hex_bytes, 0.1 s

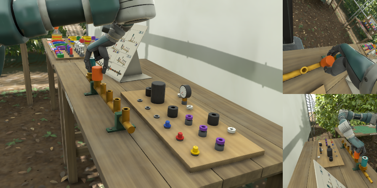R -163 250 946, 0 100 -1, -94 0 35, 40, tips 16 19 124, 25 74 126, 6 74 126, -10 43 56, -22 42 51. Base. Camera 369, 1 34 94, 100 -4 0

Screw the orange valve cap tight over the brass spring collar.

8018057FE8037FB5587F08008008008008008008008008008007FE8178067F180F800800800
